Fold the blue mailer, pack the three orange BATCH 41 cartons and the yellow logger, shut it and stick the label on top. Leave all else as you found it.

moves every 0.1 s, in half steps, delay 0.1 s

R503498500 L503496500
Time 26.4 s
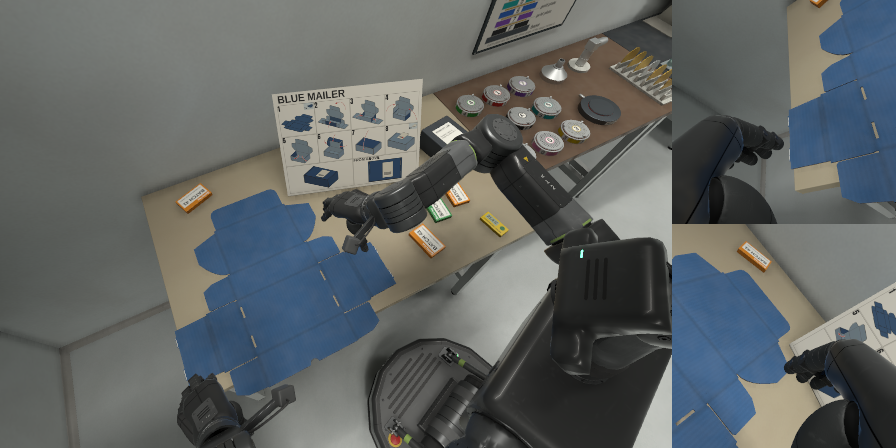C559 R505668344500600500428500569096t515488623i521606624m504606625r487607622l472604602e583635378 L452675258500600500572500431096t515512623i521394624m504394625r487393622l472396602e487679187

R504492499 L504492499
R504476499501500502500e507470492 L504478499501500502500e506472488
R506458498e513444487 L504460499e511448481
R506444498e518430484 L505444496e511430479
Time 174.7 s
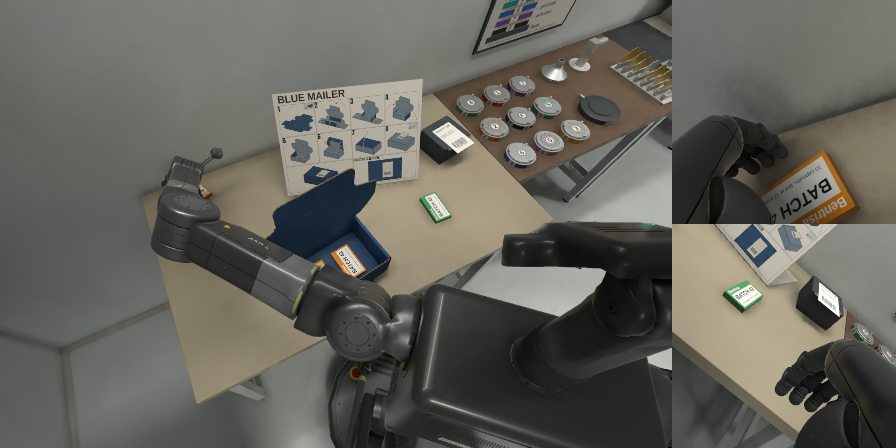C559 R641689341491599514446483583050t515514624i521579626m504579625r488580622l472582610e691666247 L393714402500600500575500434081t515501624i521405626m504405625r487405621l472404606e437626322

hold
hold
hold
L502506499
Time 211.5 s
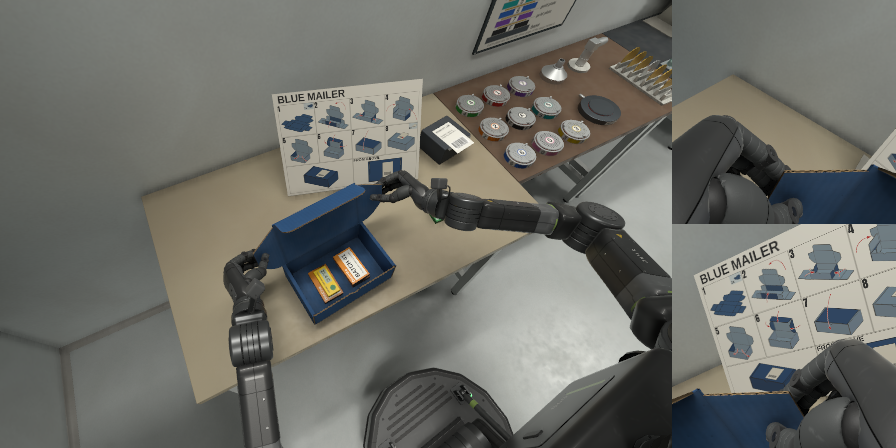C559 R525677376412547499499500600000t515539623i520553625m504552625r487552622l472550609e645667345 L458677333537548580590500457000t515461624i520447625m504449626r487449623l472451609e478686213

R485496458498536501500t503512496 L540494496502462499500
R482496458498536501500m500495498 L543498500500462500500
R479500453500536500500 L547500502500462500500
R478500452500538500500e410518479 L551504503499462498500
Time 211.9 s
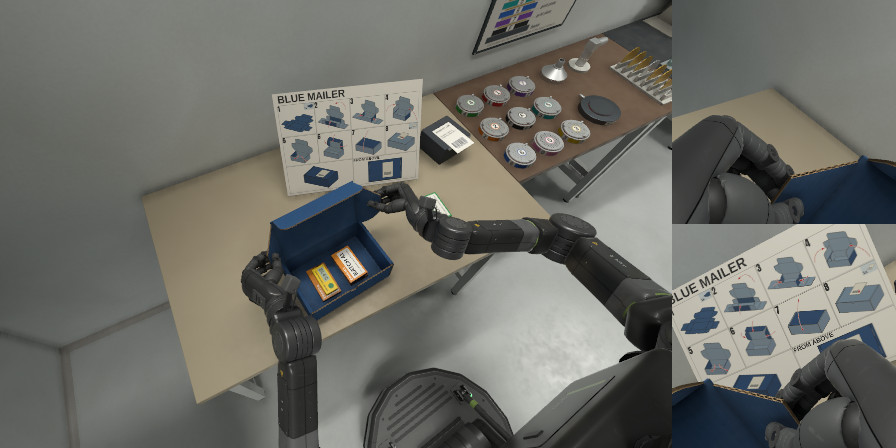C559 R523676369416547526530500596000t515539623i520553625m504551624r488549621l472549609e633674342 L465676331511547588599501487000t516461624i521447625m504450625r488452621l472451609e488696218

R475504451500536500500t502514495m500498499 L552506505500462497500
R473508452500536500500 L555510505499464498500e560526557
R479516450499530498500 L553518499497468500500t500484494m500504498e552522543
R487524447496522495500 L547526492494476499500
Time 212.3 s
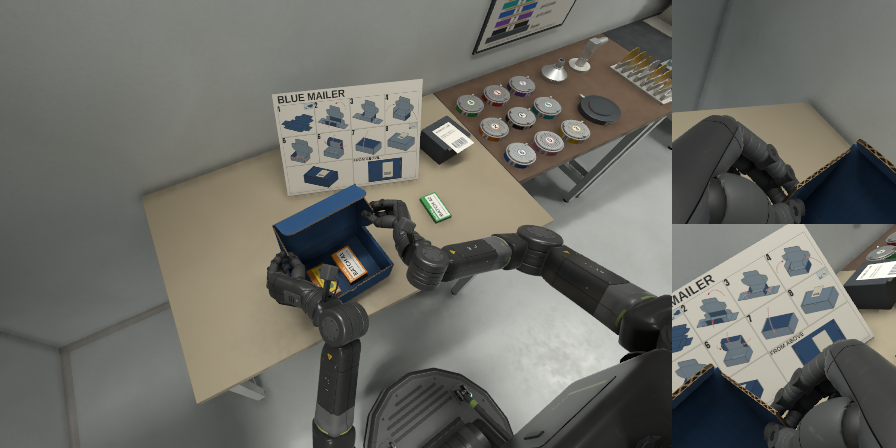C559 R520677362426546548555500584000t516539624i520555625m503552625r488548621l472549609e616678337 L474677331487546588599501514000t517462624i521447625m504449626r488453621l472451609e500703229

R499534450493510491500t501513495i500489496m501494498 L541536481489488496500
R508544455490500487500 L532544475485498494500t499485495i499509497m501507497
R513550465489492486500t500512496 L523552474482506494500
R515552473488488484500e522514498 L514554476481512495500
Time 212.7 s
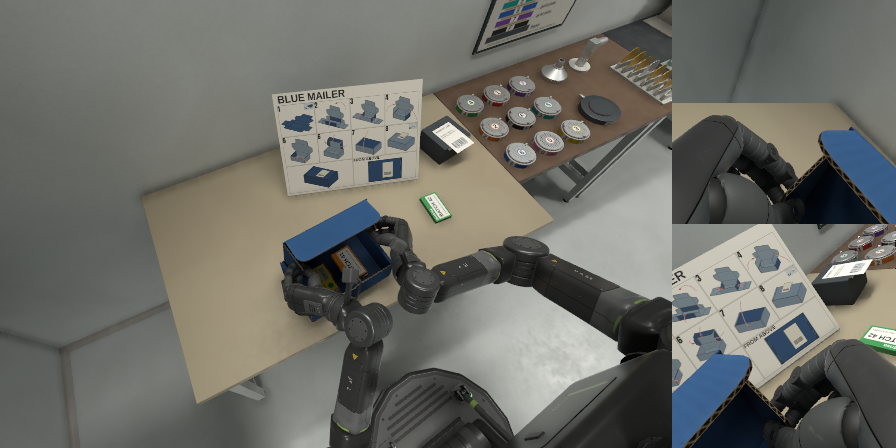C559 R523683353433551553562500578001t517540623i522557626m504553626r488548620l472549609e609682332 L480682326479551583597501524000t516461624i522444626m504448626r488453621l472451609e506706231

R516552482485482481500e533508507 L507552479478516494500
R517546489485478481500e539504510 L501546482477520493500i498512495
R512532496489482486500 L500532490481516495500i498514495m500507496
Rt499512496i498486495
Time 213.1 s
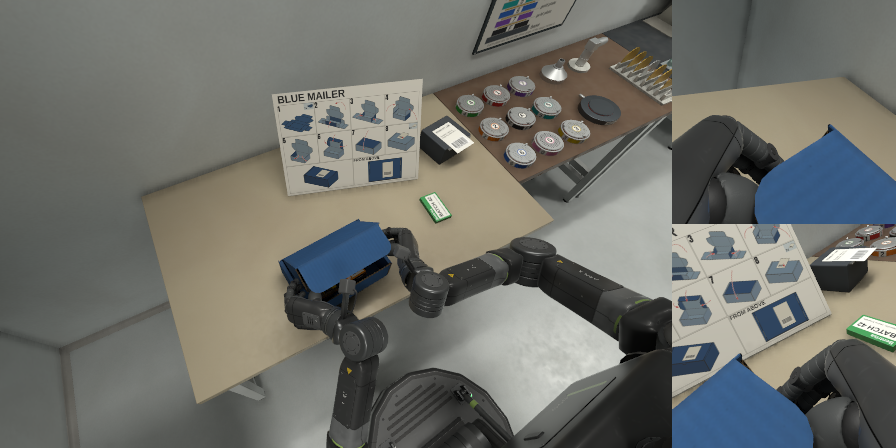C559 R527691350434562543554500584000t517539623i522556626m504552625r488548620l472549609e614684332 L480692320488562578599501515000t516461624i521444626m505448626r488453621l472451609e505707223

R496508498
Li499512496
Ri500488496
Rt499511496i500490496m500496498
R499508498t500505498i500496498m500499499
R501506502t500499500i499500500m500501500
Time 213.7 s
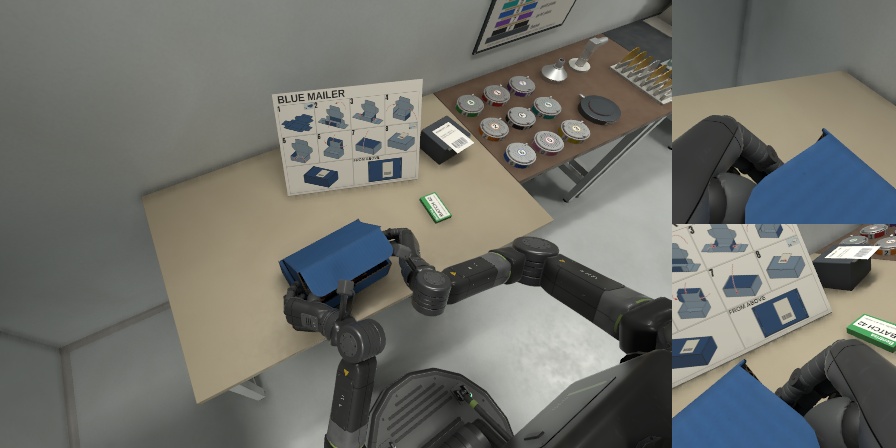C559 R527692350434563541553500585000t516538624i522555626m504551625r488548620l472549609e616684333 L480692320489563577599501514000t516461624i521445626m504449626r488453621l472451609e504707222

R501506502i499501500m500501500r500501500l500501500
R501504502t499498500i499502500m500502500r500503500l500503500 L505504504
Rt499498500i499502500m500503500r500504500l500504500
R503500500t499495500i500505500m500505500r500506500l500505500
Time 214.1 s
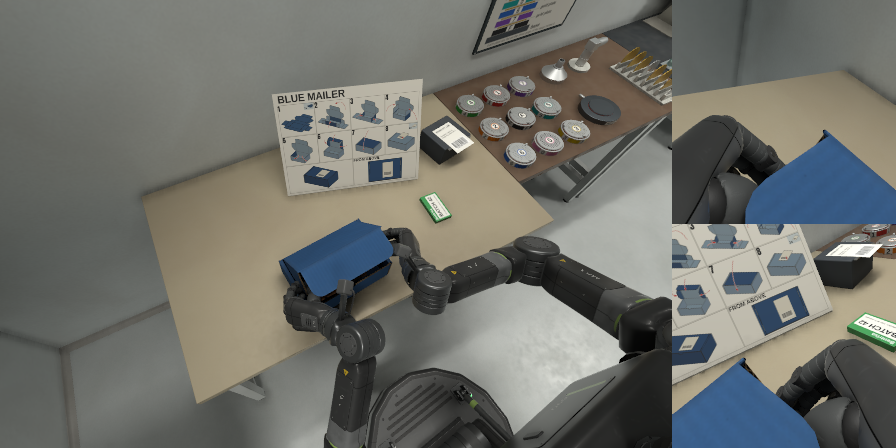C559 R528693351434564540552500585004t516536624i520558626m504553625r488549620l473551609e617684333 L480692320489563577599501513000t516461624i521445626m504449626r488453621l472451609e504707222

R503500500t499490500i500512499m500512500r500516501l500512500
R504498499t499485500i500516498m500515500r500519501l499519500
R515494486498496494500t500482500i500516499m500517500r500521501l500523500
R527488469493492488500t500481500i501515500m500518500r500520500l499520500
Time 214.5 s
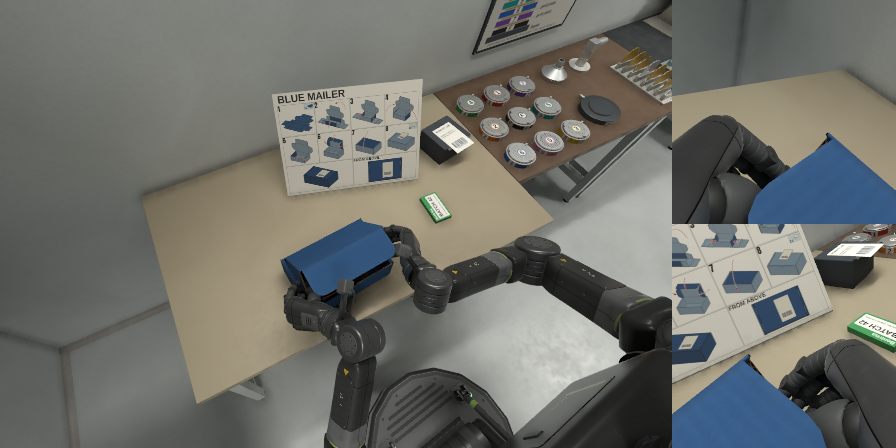C559 R528693350434564539551500586031t515524624i520571625m504567625r488567621l472568610e617684333 L480692320489563577599501513000t515461624i520446626m504449626r488453621l472451609e504707222

R543482464492482486500t500481501i501515501m500519501r500515501l500519499
R558476473493472488500t500482500i500516500m500519500r500517500l500517497e560484525
R575472502495462491500t500487500i500513500m500514500r500515500l501512497e609470536
R586468529499452496500t500494500r500510499l500507497e655454536
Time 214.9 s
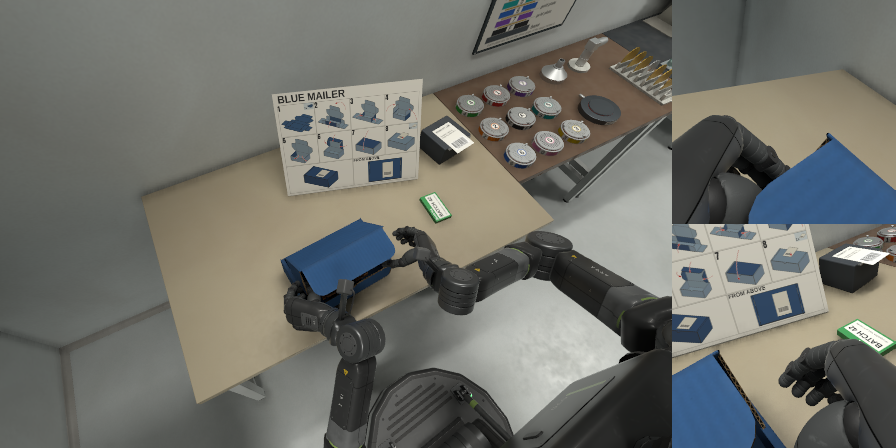C559 R538690344436572526538500593076t515500625i521591625m504591626r488590622l472593608e624683336 L480692320490563577599500513000t515461624i520446626m504449626r488453621l472451609e504707222

R575460538497448492500t500499500l500503499e650440530
R549454530495450484500e604430526
R514448522493454472500
R491448515492458463500
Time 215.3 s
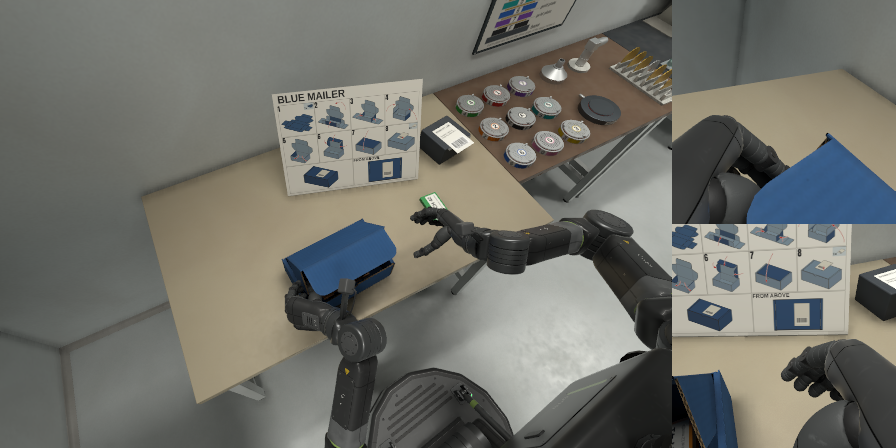C559 R551682350438578501503501600084t515497624i521596625m504596625r488597621l472597606e651671343 L481692320490564576599501513000t515461624i520446626m504449626r488453621l472451609e504707222

R472448507491460459500
R461450502491462459500 L500504500499502498500
R448454495491464459500
R433460486492464461500
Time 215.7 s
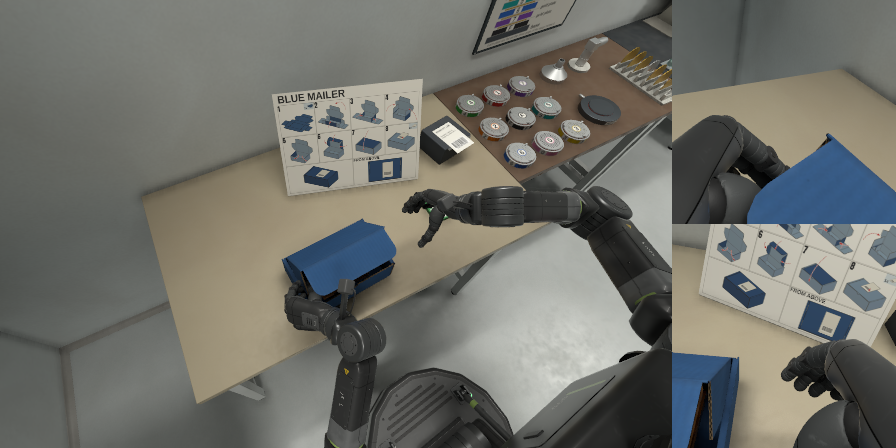C559 R547673351461591484480509598084t515498624i521596625m504596625r488597621l472598606e643658349 L481692320490563577599501513000t515461624i520446626m504449626r488453621l472451609e504707222

R415466472493468462500
R403474464496470465500
R398478460495472468500e367440472
R398482460495474471500e376422462
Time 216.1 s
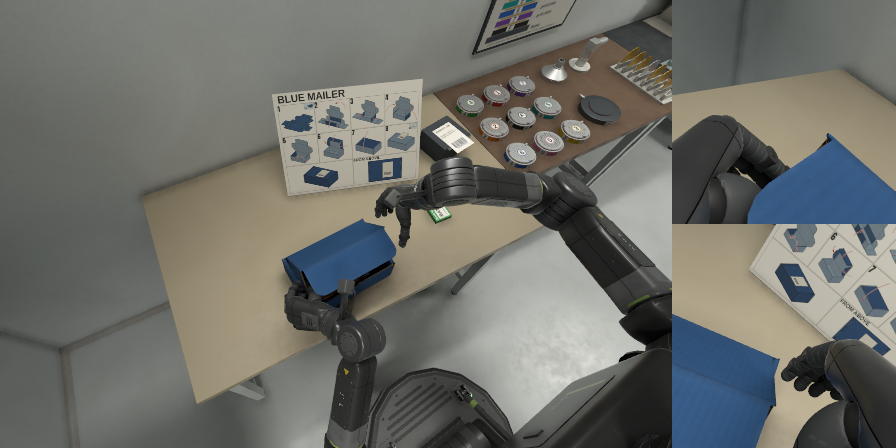C559 R529666345496596472459524588084t515498624i521596625m504596625r488597621l472598606e617646349 L481692320490563577599500513000t515462624i520446626m504449626r488453621l472451609e504707222

R404492461496478475500e390422454
R415510465497482480500e404444448
R435530472499490488500e431482457 Lt501485494i500511495m500505498
R456544479500496497500
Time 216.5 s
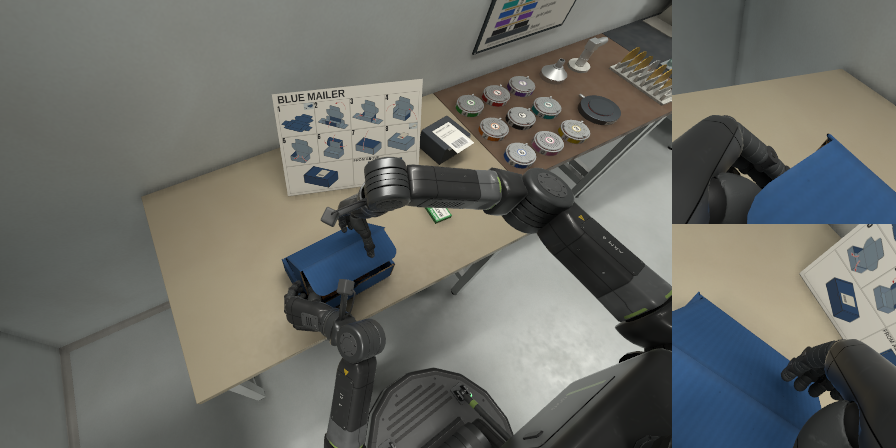C559 R510666337518594470452535580084t515498624i521596625m504596625r488597621l472598606e593632340 L481693320490563577599500513000t515462624i521446626m504449626r488453621l472451609e504707222

R479544489
R494534495
R502518499
hold
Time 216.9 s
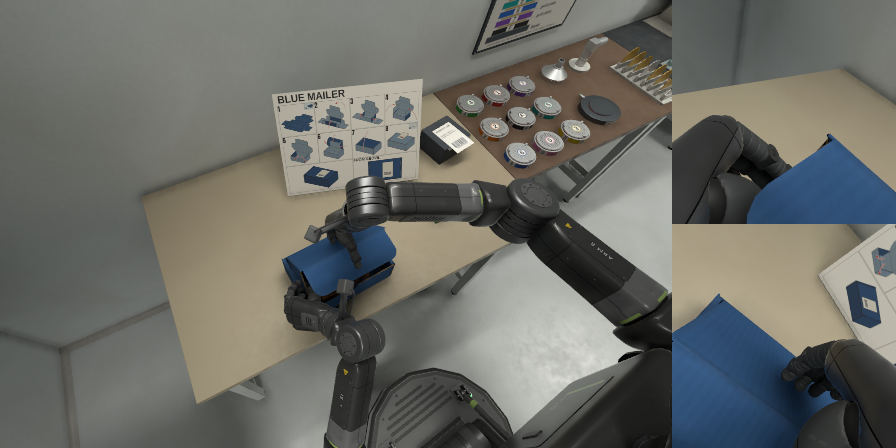C559 R506675335518594470451535580084t515498624i521596625m504596625r488597621l472598606e587635336 L481693320490563577599500513000t516462624i522446625m504449626r488453621l472451609e504707222

hold
R503498500 L499504498t500487496i499509497m500504498
L496504498t500495498i499504498m500502499
L495504496t500501500i500499500m500499500
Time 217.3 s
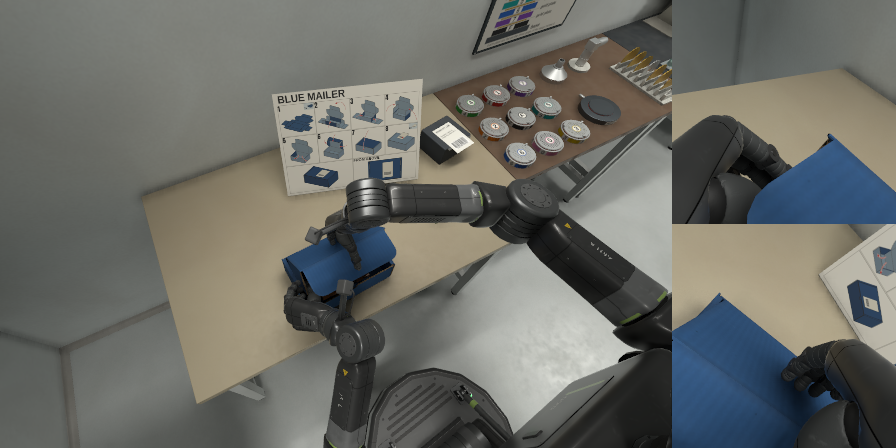C559 R506675335518594470451535580084t515498624i521596625m504596625r488597621l472598606e587635336 L480693320490563577599500513000t516462624i522447626m504449626r488453621l472451609e504707222

Lr500499500l500499500
L499502498t500501500i500498500m500497500r500497500l500497500
L499500498t499501500i500497500m500497500r500496500l500496500
L499498498t499504500i500495500m500495500r500494500l500495500
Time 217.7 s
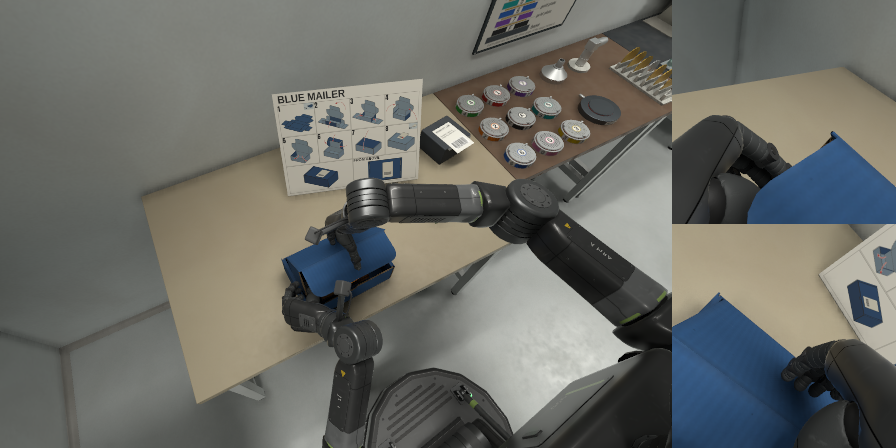C559 R506675335518594470451535580084t515497624i521596625m504596625r488597621l472598606e588636336 L480693320491564576599500512003t517465625i522445625m504448626r488451621l472449609e504707221

L501496494497502500500t499510499i500490500m500489499r500484501l500484500
L510492477492510499500t499517499i500486500m500487499r500480501l501484500e481490482
L518486458486520501500t499511500m500487500l500487500e467484465
L509480443483532501500t499504500i499494500m500491501r500492500l500491500
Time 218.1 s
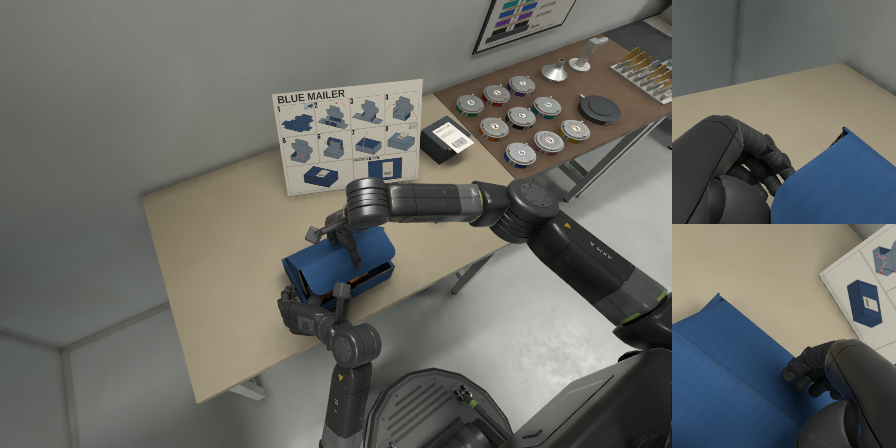C559 R506675335518594470451535580084t515498624i521596625m504596625r488597621l472598606e588635336 L480693317494567574600500508029t515478624i522433625m504435625r488433622l472433609e502706219

R504500499503500500500 L493474439486544501500t500498500
R506510501512502506500 L473468445491552502500t500498500
R508522501523502513500 L460468455496556505500
R511530504526502518500 L461470470497558512500
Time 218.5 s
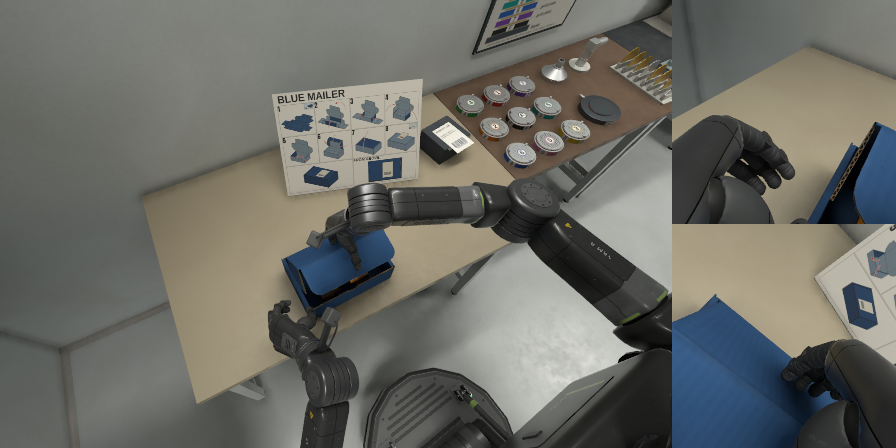C559 R506676335515596475451529582084t515497624i521597625m504596625r488597621l472598606e588636337 L478688305516573566597501476034t515478624i521429625m504429626r488428621l472426609e491699204

R509534508524502514500t499500500 L468476482495556519500
R501536512516502511500 L474482490494554522500
R497536515511502507500m501501500 L478486492494552525500
R497538510513500507500 L481488495492552526500
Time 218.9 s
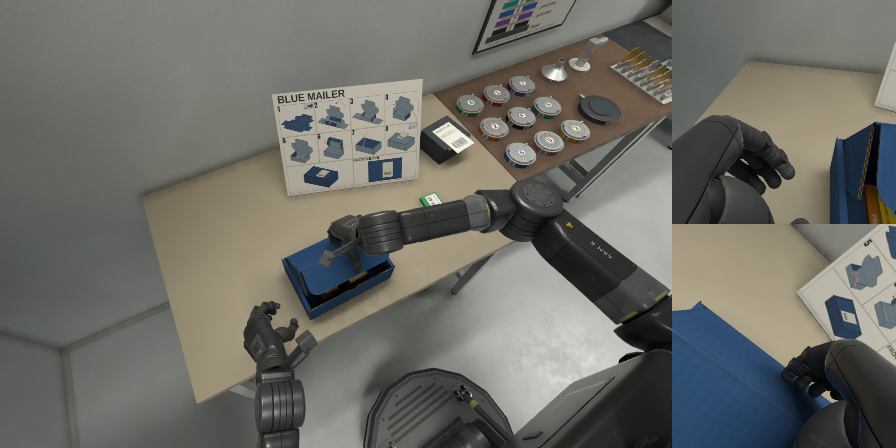C559 R506682337506599489450513586086t516496624i521597625m504596625r488597621l472598606e593640340 L472684301529578556582510444034t515478624i521429625m504429626r488428621l472426609e480684189

R503538500520500510500e508516504 L485488497494552528500
R509538488525500513500i500499500e511516504 L485488497494552528500
R514538482527500515500t500503501e511520504 L486490498492552529500
R516534478517500512500t500504501e508522501 L487490500493552531500
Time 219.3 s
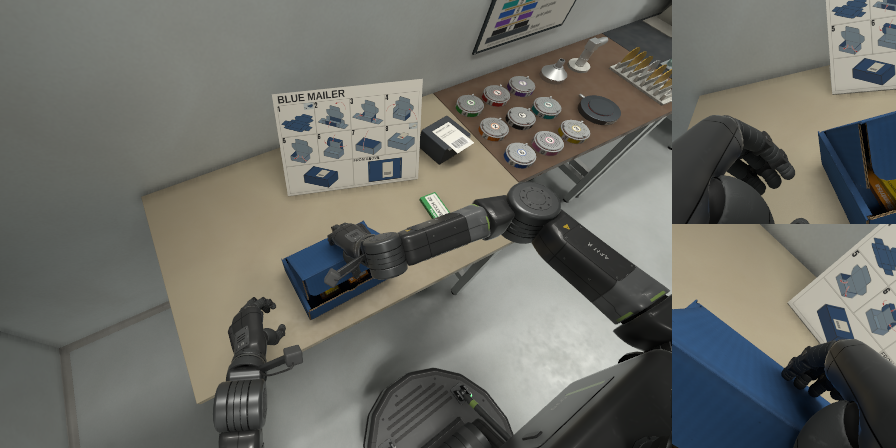C559 R506690338498600505450495586088t515495624i521598625m505598625r488597621l472598606e595643340 L468683299530587538548520415034t515478624i521429625m504429626r488428621l472426609e473672186

R517530476504500505500m499498500 L489492499493552531500
R514524482487500493500i500495502m499498501r500498500 L489492499493550531500
R509520488474500482500t500506501i500492502m500495501r500494500l500496502 L489492499493550531500
R506514495467500480500t500509501i500491501 L489490499493552531500
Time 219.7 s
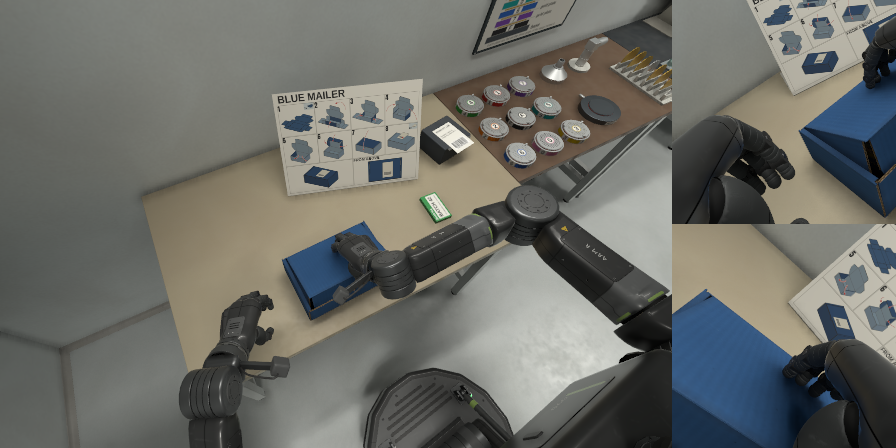C559 R508695334496600506450493586090t515496624i521600625m504602625r488596621l472597606e597647341 L464682299522595524510522403034t515478624i521429625m504429626r488428621l472426609e470668191

R503514498468500482500t500509501i500492501 L490492500493552531500
R503514498477500487500t500510501i500493501 L492492499493550531500
R505508496487500493500r500505500l500502499 L490492497493550531500
R505478496t500493499i500505499l500504498 L490490497493550531500
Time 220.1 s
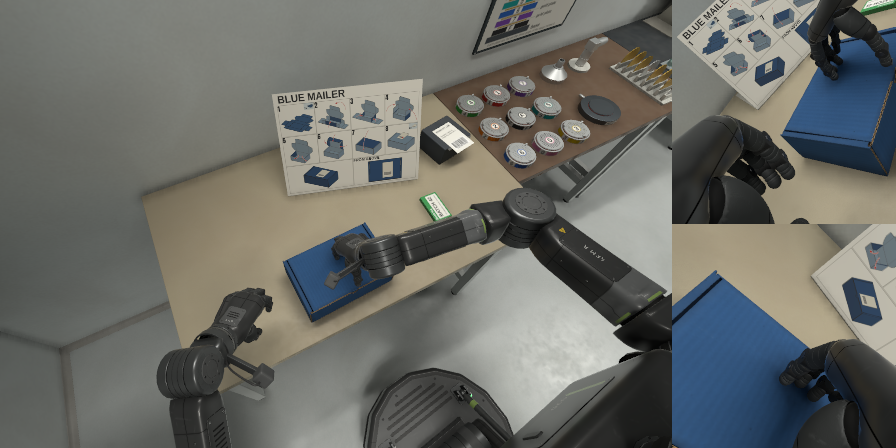C559 R508696334506599490450511586075t515505625i521591626m504599625r488592621l472594608e595647340 L461681298508599513470515406034t515478624i521429625m504429626r488428621l472426609e467667201

R507454499496496498500m499496501 L490492497493548531500
R518440514499482498500m499499500e521462517 L492492496495542526500
R537446527499464498500i500501500 L495494496496532521500
R548466536500452500500m500501500 L499496498497518510500
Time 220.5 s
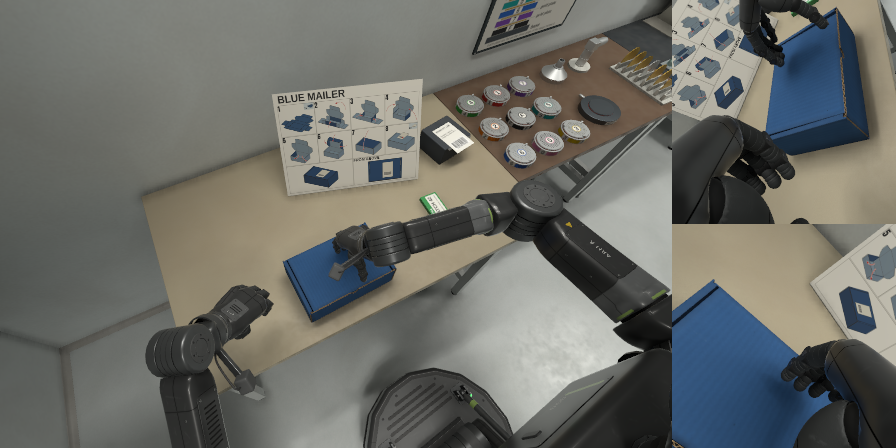C559 R511688335508599489443513581084t515498625i521596625m504596626r488596621l473594607e597643341 L458680297492599509440503420034t515478624i521429625m504429626r488428621l472426609e466664209

R551482539498448501500 L503498500498506504500
R551494539498448501500
R551494539500448500500
R551494539500446500500
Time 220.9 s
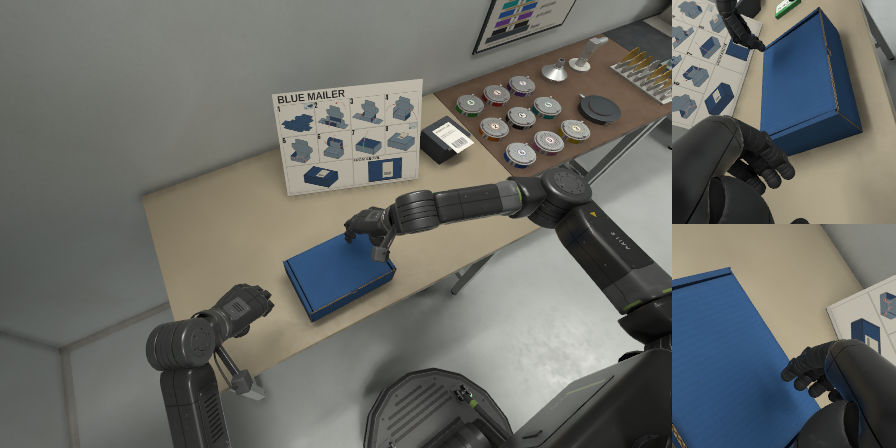C559 R521685343511599492418514555084t515497624i521596625m504596626r488596621l473594607e612642348 L458679297489599509436500423034t515478624i521429625m504429626r488428621l472426609e465664211

R549494538500446500500 L502496499
R551496539500446500500
R552494541500448500500
R552494541500448500500
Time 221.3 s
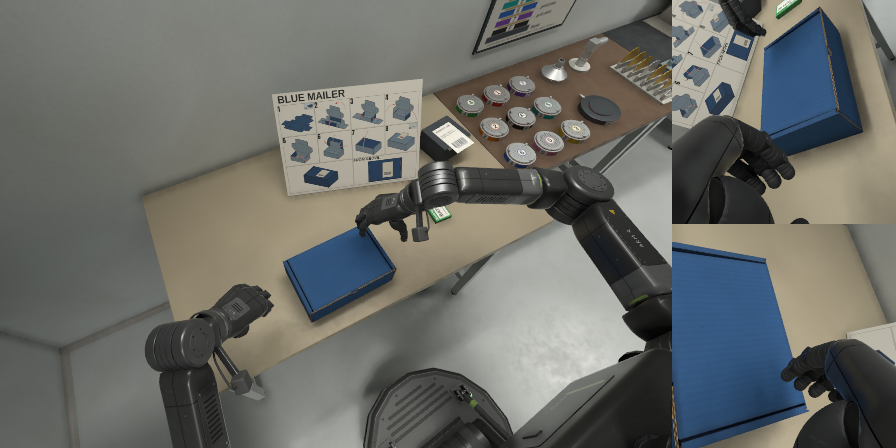C559 R531684352514599497403514520084t515497624i521596625m504596626r488596621l473594607e624644351 L458679297489599509436500423034t515478624i521429625m504429626r488428621l472426609e465664210

R549494538500450500500e532500503
R542496531500456500500e522498503
R531496524500466500500
R518498514500480500500
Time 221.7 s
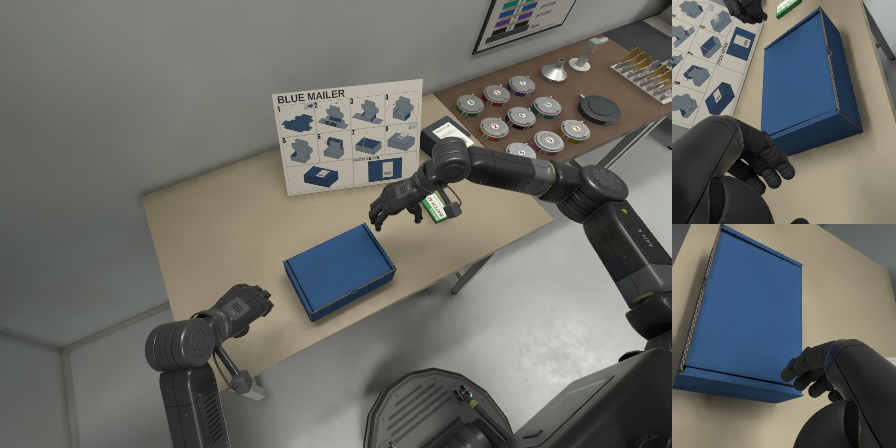C559 R539683358514599501401514491084t515497624i521596625m504596626r488596621l473594607e632644352 L458679297489599509436500423034t515478624i521429625m504429626r488428621l472426609e465664210

hold
hold
hold
R526496520502510506500t500505500i500494500m500495500r500493500l500493502
